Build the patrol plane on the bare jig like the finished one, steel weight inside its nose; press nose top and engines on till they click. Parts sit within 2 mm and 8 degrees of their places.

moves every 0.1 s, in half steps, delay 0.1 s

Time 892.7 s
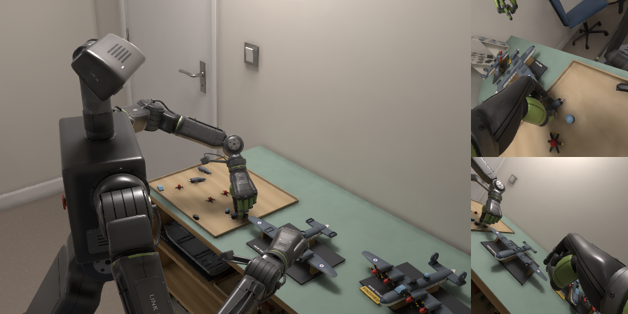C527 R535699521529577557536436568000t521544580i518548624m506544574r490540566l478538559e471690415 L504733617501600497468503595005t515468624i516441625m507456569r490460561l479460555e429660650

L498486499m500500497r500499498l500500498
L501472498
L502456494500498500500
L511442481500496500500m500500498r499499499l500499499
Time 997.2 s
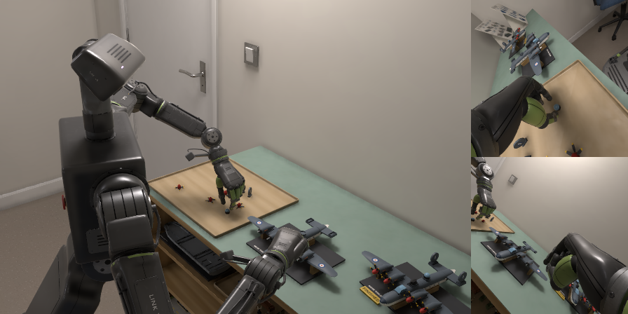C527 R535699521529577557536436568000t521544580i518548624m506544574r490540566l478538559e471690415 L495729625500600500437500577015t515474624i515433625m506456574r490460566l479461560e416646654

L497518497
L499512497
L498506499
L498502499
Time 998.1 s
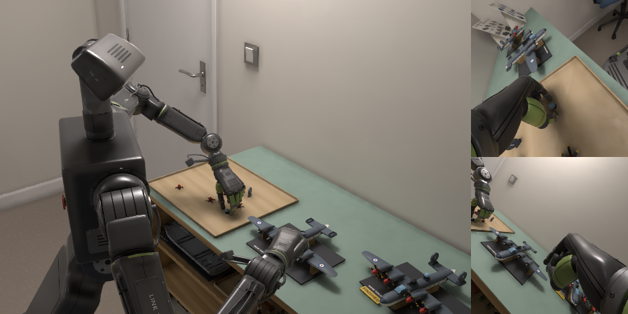C527 R535699521529577557536436568000t521544580i518548624m506544574r490540566l478538559e471690415 L495733625500600500437500577014t515473624i515433625m506456574r490460566l479461560e417647654

Lt500495500i500505500
Lt500496500i500505500
Lt500496500i501505500
Lt500496500i501505500
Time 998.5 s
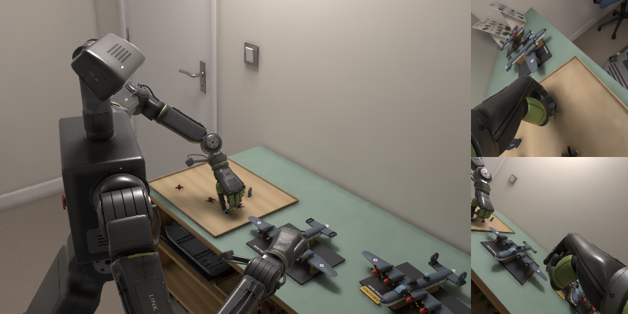C527 R535699521529577557536436568000t521544580i518548624m506544574r490540566l478538559e471690415 L495733625500600500437500578005t515468624i515439626m506456574r490460566l479461560e417647654

Lt500499500i500501500
Lt500495498i500505498m500500499r500500499l500500499
Lt501493497i501507497m500500497r500500497l501500497
Lt500492498i501508498
Lm500500497r500500497l501499497
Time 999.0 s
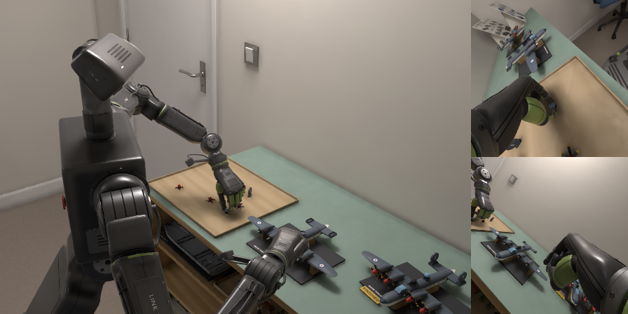C527 R535699521529577557536436568000t521544580i518548624m506544574r490540566l478538559e471690415 L495733625500600500437500578004t515467624i516441625m507456572r490460564l479461558e417647654

Lm500500497r500500497l501500497
Lt501493498m500500497l500500498
Lm500500497r500500497l500500498
hold
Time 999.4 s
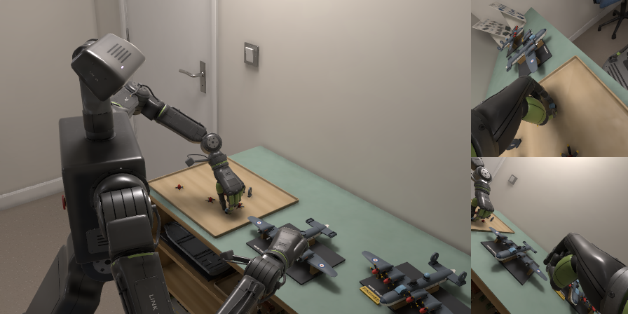C527 R535699521529577557536436568000t521544580i518548624m506544574r490540566l478538559e471690415 L495733625500600500437500577004t515467624i516441626m507456568r490460560l479461554e417647654

L500494500m500500497r500499498l500499498
L500486500
L501472496
L503456492m500499498r500499499l500499499
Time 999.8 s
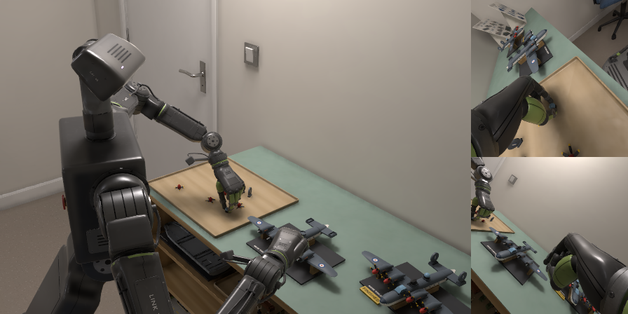C527 R535700521529577557536436568000t521544580i518548624m506544574r490540566l478538559e471690415 L495730625500600500437500578004t515467624i516441626m507456566r490459558l479460553e417646654

L514442486498500499500
L531434473
L551438455r499499499e541482498
L569452438e573482493
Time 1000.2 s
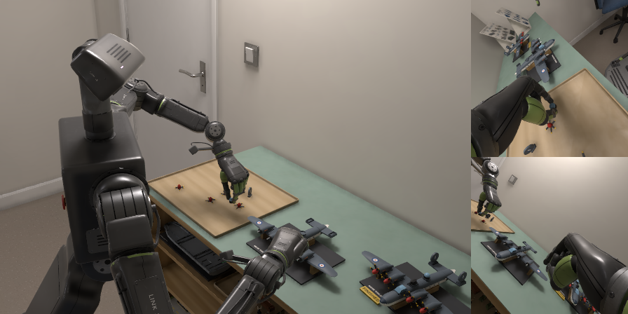C527 R535699521530577557535436568000t521544580i518548624m506544574r490540566l478538559e471690415 L499719621500600499437501577004t515467624i516441626m507455564r490459558l478459552e417644654

L584468428502502501500e593488485
L590484422e604490476
L591492418
L591496418
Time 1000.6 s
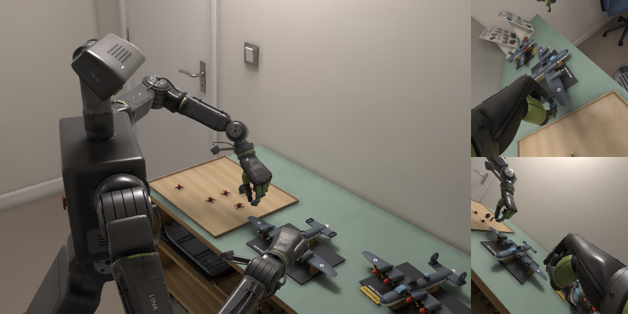C527 R535700521529577557536436568000t521544580i518548624m506544574r490540566l478538559e471690415 L520714603499600500438500578004t515467624i516441626m507455564r490458557l478459552e441640649

L591496418501502498500
L591498420e600506441
Re500500500 L587498425e592506435
L578498431e579508435
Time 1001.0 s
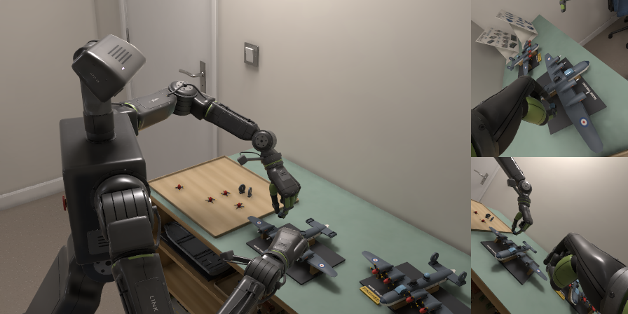C527 R535700520529577557536436568000t521544580i518548624m506544574r490540566l478538559e471691415 L540714586499600500438499579004t515467624i516441626m507455564r490458557l478459552e462642637

L563496444
L544502461
L525504477
L508510490501502498500
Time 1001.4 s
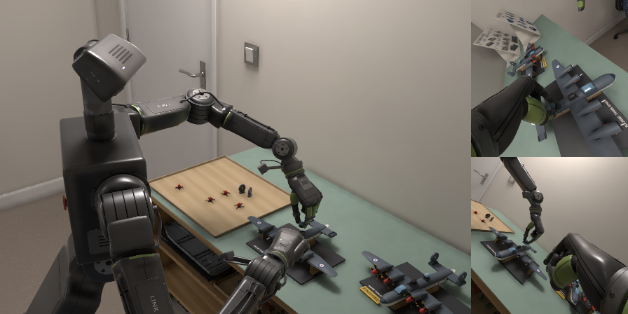C527 R535700520529577557536436568000t521544580i518548624m506544574r490540566l478538559e470690415 L550714576499600500438500579004t515467624i516441626m507455564r490458557l478459552e472644627

L500512500
L497512503
hold
L497502501
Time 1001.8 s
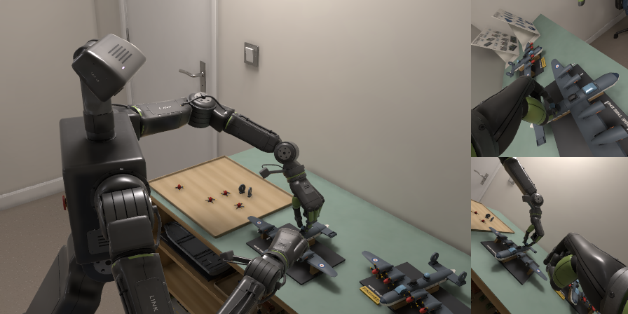C527 R535700520529577557536436568000t521544580i518548624m506544574r490540566l478538559e470690415 L551717576500600500439500579004t515467624i516441626m507455564r490458557l478459552e472646626

L497498501
hold
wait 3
L497498503
hold
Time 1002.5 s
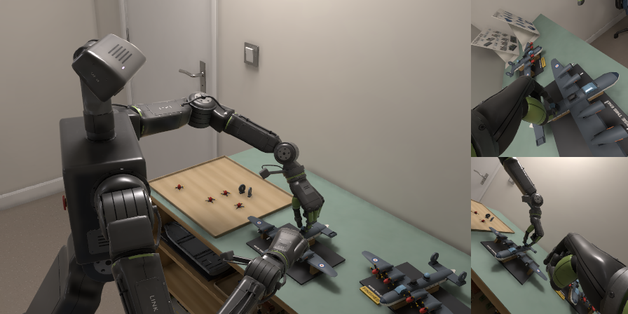C527 R535700520529577557536436568000t521544580i518548624m506544574r490540566l478538559e471690415 L551717576500600500439500579004t515467624i516441626m507455564r490458557l478459552e472646626

hold
hold
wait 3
L497502501494500504500
L497506503489500507500
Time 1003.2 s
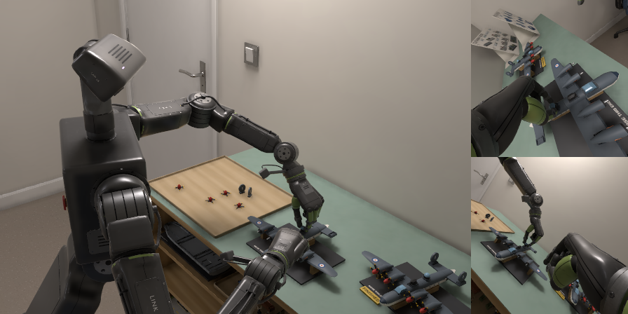C527 R535700520529577557536436568000t521544580i518548624m506544574r490540566l478538559e471690415 L551717576499600499439500579004t515467624i516441626m507455564r490458557l478459552e472647626

L497508501490500503500
L497506501t502493498
L497504501
L497504501
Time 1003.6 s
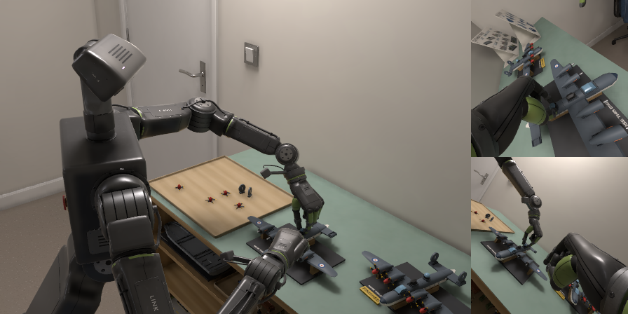C527 R535700520529577557536436568000t521544580i518548624m506544574r490540566l478538559e471690415 L550719576497600494439503579004t516467624i516441626m507455564r490458557l478459552e472650626

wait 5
Lt500497499i500504499
Lt499500500i500501500
Lt500502500i500498500
Lt500504500i499496500
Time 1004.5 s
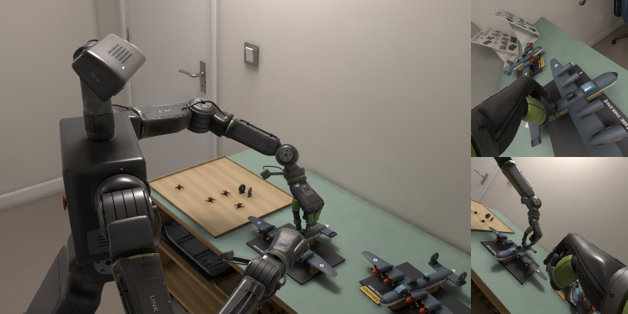C527 R535700520529577557536436568000t521544580i518548624m506544574r490540566l478538559e471690415 L551719576497600495439503579006t516468624i515440626m507455564r490458557l478459552e472650626

Lt500506500i499493500m500500502r500500502l500500502
Lt500504500i500494500m500501505r500500504l501502503
Lt499502500i500497499m500500504r500501503l501503503
Lm499501506r501503504l501502503
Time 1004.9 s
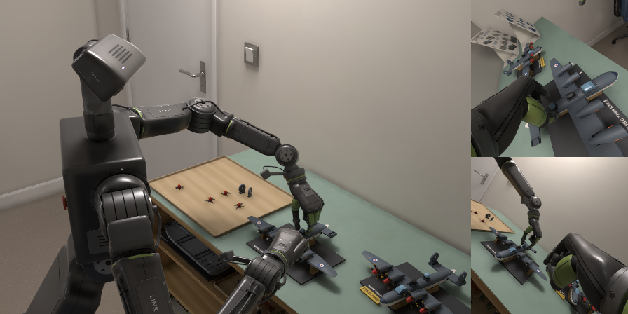C527 R535700520529577557536436568000t521544580i518548624m506544574r490540566l478538559e471690415 L551719577497600495439503579014t516473624i515433626m507456568r490459560l479461555e472650626

Lm499501505r500502504l500501503
Lm500501504r500501503
L498494499m500500502r500500502l500500502
L498488499m500500502r500500502
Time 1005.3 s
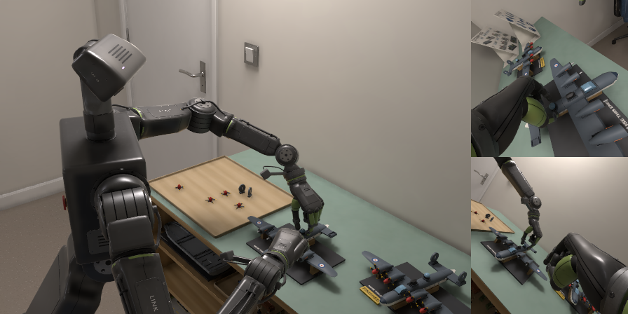C527 R535700520529577557536436568000t521544580i518548624m506544574r490540566l478538559e471690415 L551719576497600495439503579013t515473624i515433625m506457573r490461564l478462558e472650626

L497480503l501500501
L492470510r500499501l500499501
L485470524r500499501e487478519
L473478545e471484532
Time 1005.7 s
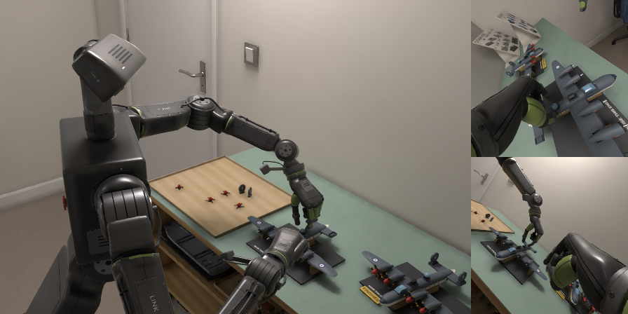C527 R535700520529577557536436568000t521544580i518548624m506544574r490540566l478538559e471690415 L549714579497600495439503579013t515473624i515433625m506457574r490460566l478461559e470646628

L459488572e454494545
L446492595499500497500e437500556
L438496607e421502559
L433500614499500497500e419508553
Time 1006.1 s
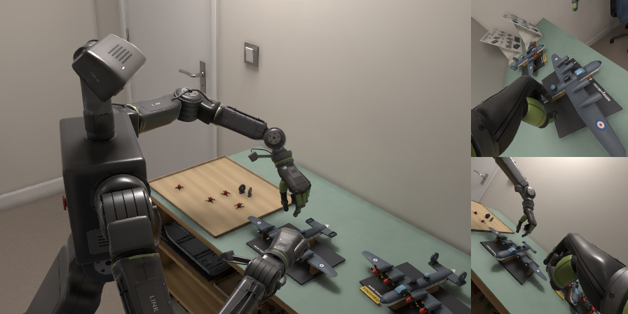C527 R535700520529577557536436568000t521544580i518548624m506544574r490540566l478538559e471690415 L539713597499600494439504579013t515473624i515433625m506457574r490460566l478461559e457646640

L434498617499500497500e420506545
L435500615499500497500e425506537
L435498615499500497500e430504530
L435498615499500497500e436504524
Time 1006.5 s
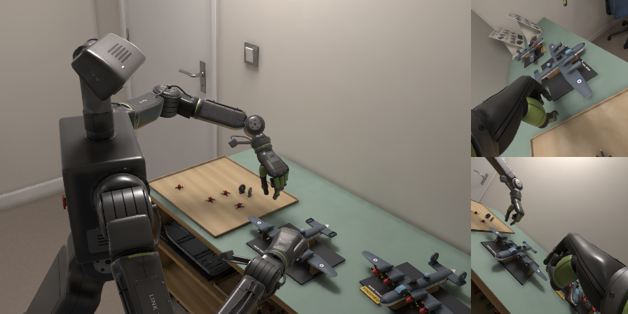C527 R535699521529577557535436568000t521544580i518548624m506544574r490540566l478538559e470690415 L526713623502600493439506579013t515473624i515433625m506457574r490460566l478461559e440647649

L435500615499500497500e444506518
L435504615499500497500e453506513
L439510608e466506507
L447520593501500498500e482510502
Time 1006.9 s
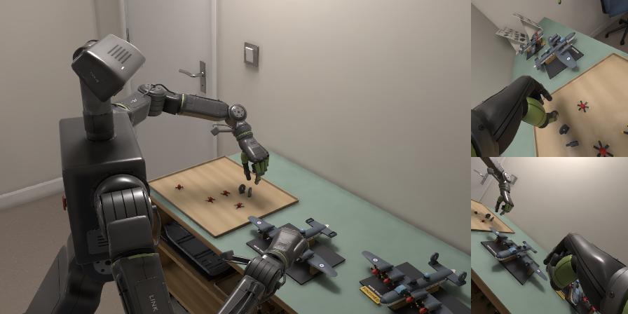C527 R535700521529577557536436568000t521544580i518548624m506544574r490540566l478538559e471691415 L513714647504600492439509579013t515473624i515433625m506457574r490460566l478461559e430648652

L459528570
L472532547500500500500
L485528524500500500500
L493518508
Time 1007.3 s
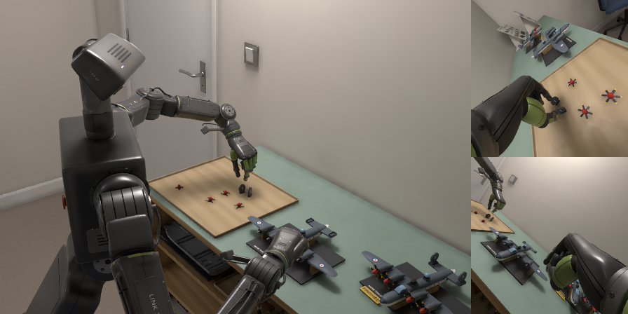C527 R535700521529577557536436568000t521544580i518548624m506544574r490540566l478538559e471690415 L507720659505600492439510579013t515473624i515433625m506457574r490460566l478461559e429651652

L498508499
hold
hold
hold
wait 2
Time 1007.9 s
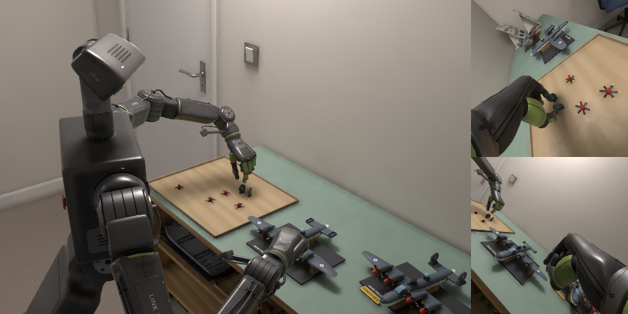C527 R535699521529577557536436568000t521544580i518548624m506544574r490540566l478538559e471690415 L506722659505600492439509579013t515473624i515433625m506457574r490460566l478461559e430652651

L499496496
hold
hold
L499498497
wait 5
Lt500497500i500503500
hold
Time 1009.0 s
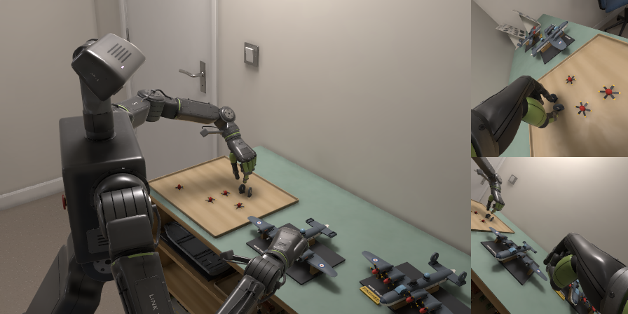C527 R535699521529577557536436568000t521544580i518548624m506544574r490540566l478538559e471690415 L507722659505600492439509579012t515473624i515433625m506457574r490460566l478461559e430652651

Lt500499500i500499500
Lt500495499i500504499m500500498r500500498l501500499
Lt500499500i500502500m500499500r499500500l501500500
Lt500497499i500503499m500500499r500500499
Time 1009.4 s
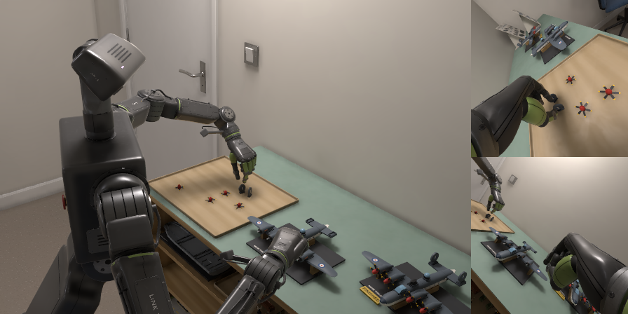C527 R535699521529577557536436568000t521544580i518548624m506544574r490540566l478538559e471690415 L507722659505600492439509579007t515469624i515437625m506457573r490460565l479461559e430652651

Lt501495499i501505499m500500497r500500497l500500498
Lt500499500i500499500m500500501r500500501l500500501
Lt500497500i500502500m500500499r500500499l500500499
Lt500497499i500503499m500500497r500499498l500499498
L499498497t500501500i500498500m500500501r500500501l500500501
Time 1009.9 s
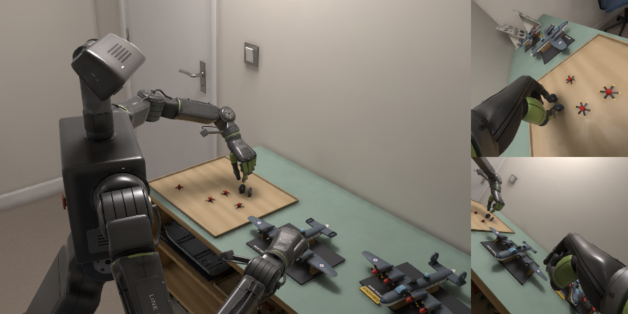C527 R535699521529577557536436568000t521544580i518548624m506544574r490540566l478538559e471690415 L507722659505600492439509579003t516466624i516439624m506457572r490460565l479461558e430652651

L499502497t499505501i499497501l500500502
L501510496498500499500m500500502r500500502
L501518496m500500501r500500501
L499522496
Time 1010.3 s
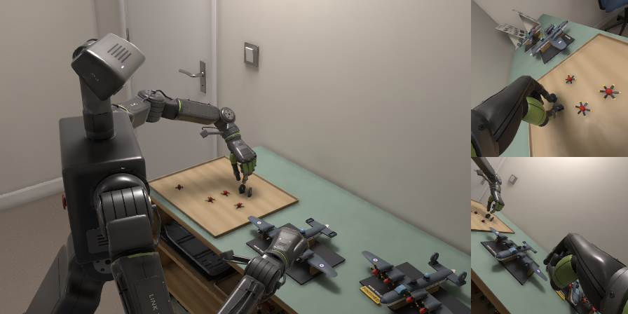C527 R535699521529577557536436568000t521544580i518548624m506544574r490540566l478538559e471690415 L507724659505599491439510578007t515468624i515437625m506457573r490460566l478461559e431653651

L499524497
L499520496
L499512496
L499504497
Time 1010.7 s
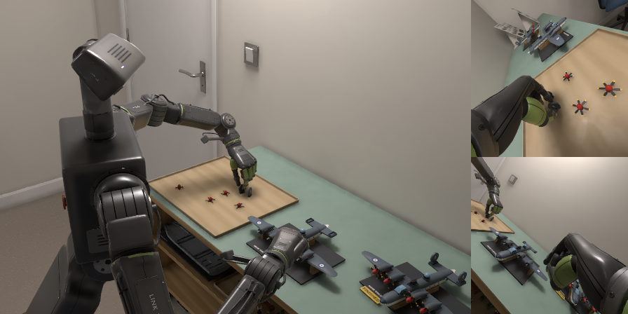C527 R535699521529577557536436568000t521544580i518548624m506544574r490540566l478538559e471690415 L507729658505599491439510578008t515470624i515436625m506457574r490460566l478460559e433656650

hold
hold
Lt500495500i500504500
hold
Lt500495500i500504500
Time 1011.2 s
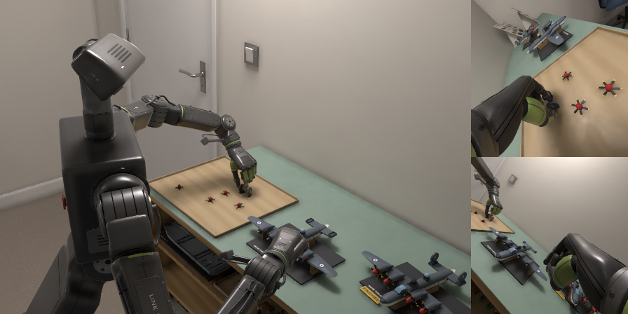C527 R535699521529577557536436568000t521544580i518548624m506544574r490540566l478538559e471690415 L507730658505599491439510578005t515467624i515438625m506457574r490460566l478460559e433656650

Lt500495500i500504500
Lt500496500i500504500
Lt500496500i500504500
Lt500496500i500505500
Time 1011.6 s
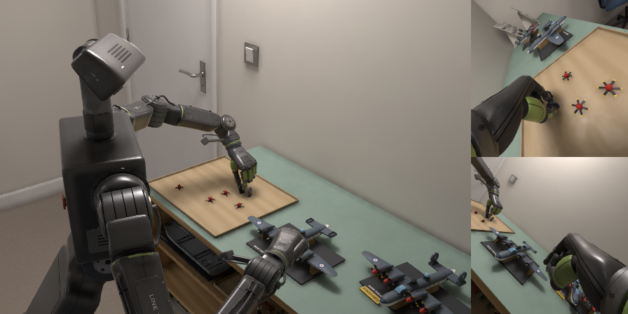C527 R535699521529577557536436568000t521544580i518548624m506544574r490540566l478538559e471690415 L507730658505599491439510578000t515462624i516443625m506457574r490460566l478460559e433656650

Lt500495500i501505500
Lt501497499i501503499
Lt501493497i501507497m500500498r500500498l501500498
Lt501489495i502511495m500500497r500500497
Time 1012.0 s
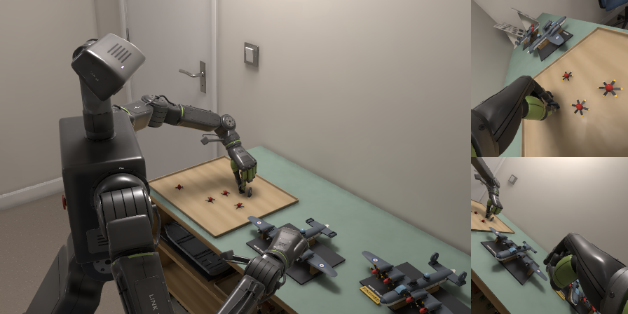C527 R535699521529577557536436568000t521544580i518548624m506544574r490540566l478538559e471690415 L507730658505599491439510578000t515460625i516445626m506457574r490460566l478460559e433656650

Lm500500497r500500497l501500497
Lt501489496i502511496m500500497r500500497
Lm500500497r500500497l501500498
Lm500500497r500500497l500500498
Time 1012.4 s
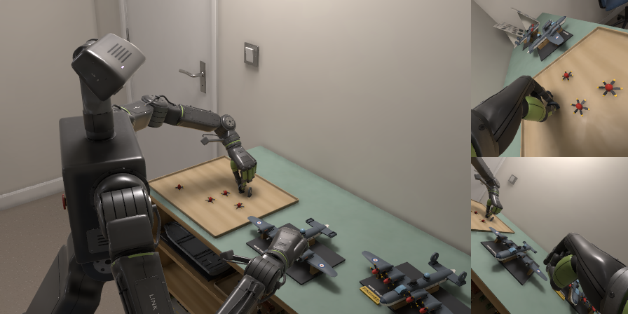C527 R535699521529577557536436568000t521544580i518548624m506544574r490540566l478538559e471690415 L507730658505599491439510578000t515459624i517445625m506457570r490460563l479460557e433656650

hold
Lm500500497r500500497l500500498
hold
L498490499m500500497r500499497l500499498
L499480497
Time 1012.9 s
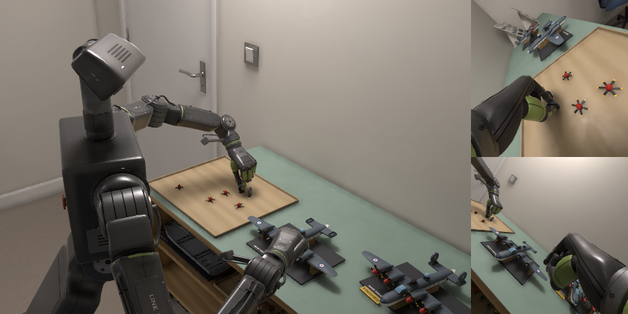C527 R535699521529577557536436568000t521544580i518548624m506544574r490540566l478538559e471690415 L507730658505599491439510578000t515459624i517445625m507457566r490460559l479460553e432656650

L502462494
L506448489m500499498r500499499l500499499
L520436473e495468507
L538432454500498500500e503466503
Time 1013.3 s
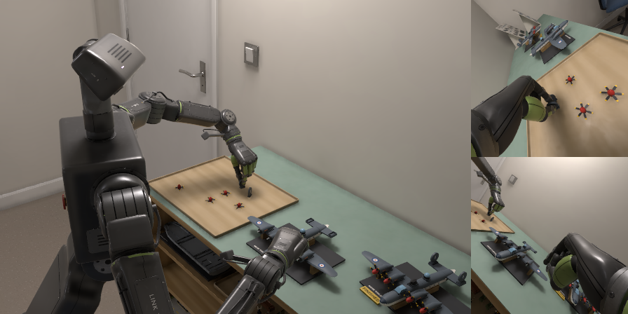C527 R535699521529577557536436568000t521544580i518548624m506544574r490540566l478538559e471690415 L508721657505599491439510578000t515459624i517445625m507456563r490459557l478459552e430651651

L558442429500496500500r499498499e520474499
L573458410500496500500e537484492
L583476400501496498500e550492486
L587486395501496498500e565498479
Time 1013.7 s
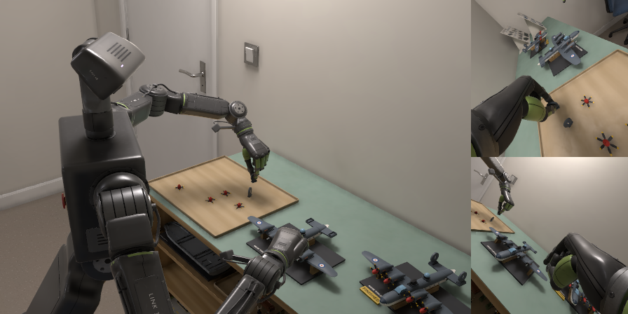C527 R535700521529577557535436568000t521544580i518548624m506544574r490540566l478538559e471690415 L519711644505599491437510577000t515459624i517445625m507456563r490457556l478458551e434647651

L588494394501496498500e572500471
L585498395501496498500e577500464
L587496395501496498500e578500456
L587496395501494498500e580502448
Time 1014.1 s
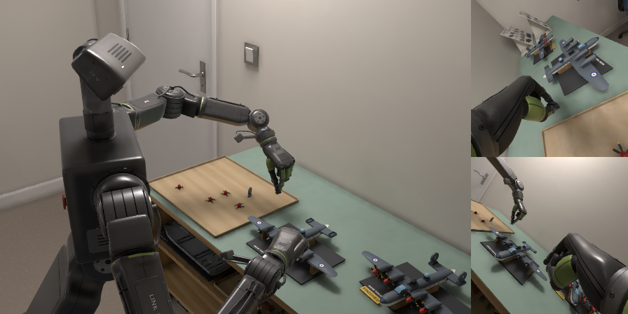C527 R535699521530577557536436568000t521544580i518548624m506544574r490540566l478538559e471690415 L541710619506600492435510575000t515459624i517445625m507456563r490457556l478458551e453647642

L587498395e587502436
L586498397501496498500e587504425
L584496399501496496500e581506419
L577500405501496496500e577506411
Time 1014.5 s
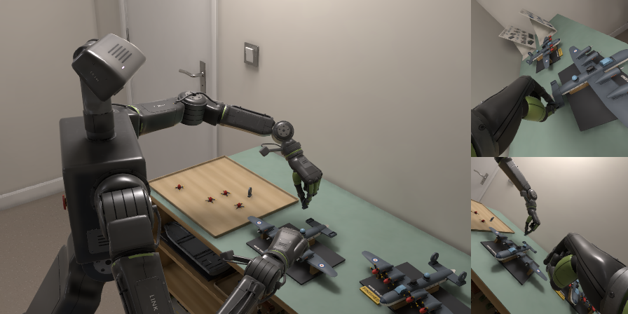C527 R535699520530577557536436568000t521544580i518548624m506544574r490540566l478538559e470690415 L560710596507600492432510573000t515459624i517445625m507456563r490457556l478458551e471648627

L564506423501496498500e564514413
L548512443501496498500
L525522467
L510526484
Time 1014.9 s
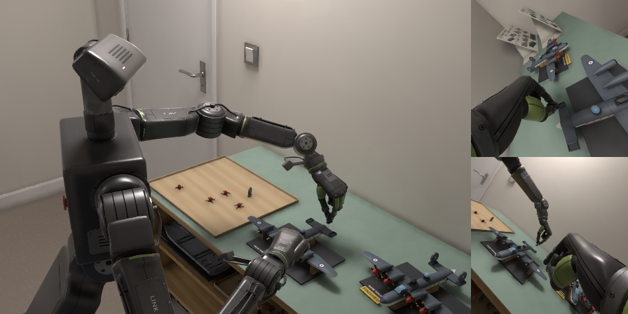C527 R535700520529577557536436568000t521544580i518548624m506544574r490540566l478538559e470690415 L572713580507600493431510571000t515459624i517445625m507456563r490457556l478458551e482651611

L503520497
L498512499
L496504501
L496500501
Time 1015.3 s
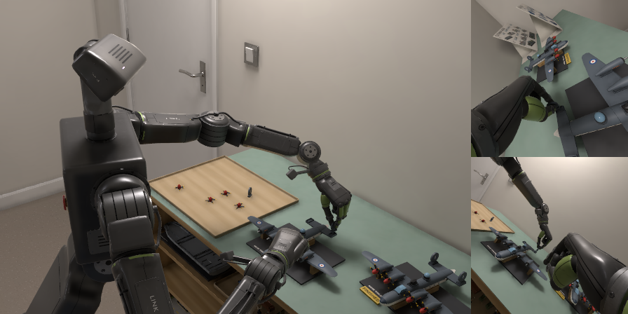C527 R535700520529577557536436568000t521544580i518548624m506544574r490540566l478538559e470690415 L574717579508599493431510571000t515459624i517445625m507456563r490457556l478458551e482653609

Lt502489497m500499500l500500499
hold
hold
hold
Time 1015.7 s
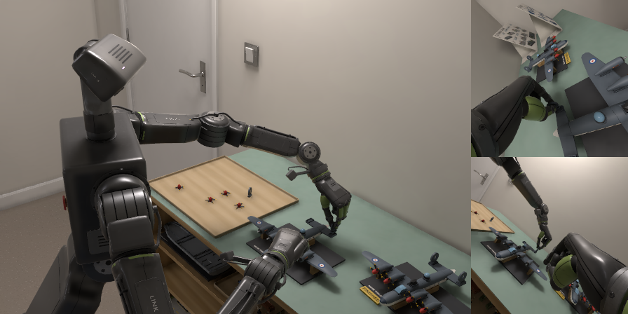C527 R535700520529577557536436568000t521544580i518548624m506544574r490540566l478538559e470690415 L574717579508599493431510571000t515459624i517445625m507455563r490457556l478458551e482654609

L495496502
L494496504
hold
hold
